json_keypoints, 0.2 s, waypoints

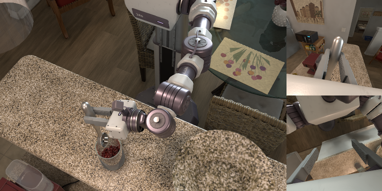R 242 -56 368, -7 18 -98, 5 98 18, 104. L 740 113 262, 22 -95 -20, -96 -18 -20, 26. Camera 1022 496 1058, -44 -28 -85, -47 88 -5
{"right": {"points": [250.4, -77.3, 485.8, 238.7, -116.5, 357.0, 244.7, 5.4, 379.1]}, "left": {"points": [713.5, 227.9, 286.3, 718.2, 109.2, 257.5, 762.6, 117.7, 266.9]}}

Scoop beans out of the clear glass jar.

{"right": {"points": [249.7, -77.6, 485.8, 238.0, -116.6, 357.1, 244.1, 5.2, 379.3]}, "left": {"points": [713.0, 227.7, 286.8, 730.3, 111.5, 260.7, 749.5, 115.1, 264.8]}}
